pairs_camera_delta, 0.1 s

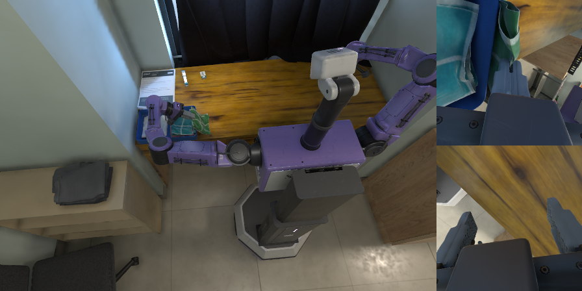R 566 -299 1227, -3 44 90, 43 -80 41, 90. L -137 -152 1320, 81 21 54, 57 -43 -69, 2. Base. Camera 1179, -4 -47 -88

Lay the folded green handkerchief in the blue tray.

R: position x=+0 y=+0 z=+0 | L: position x=-30 y=+3 z=+3 rotation rx=-0.2 ry=-0.4 rz=+0.2 grip=-2 | base forward=+0 left=+0 turn_left=+0.0
